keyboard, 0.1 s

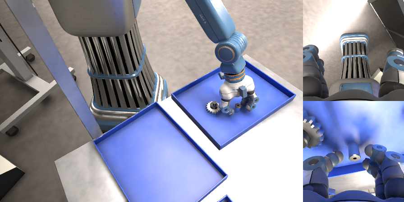R 233 613 441, 23 94 -26, 94 -14 31, 35, tips 0 -30 116, 15 28 117, -15 28 117. L 188 387 924, 0 100 0, -13 0 -99, 115, tips 0 72 116, 15 -71 117, -15 -71 117. Camera 648, -8 78 62, 100 10 0

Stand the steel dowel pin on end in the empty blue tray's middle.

R> x9 thumb 0 1 0 index 0 -1 0 middle 0 -1 0
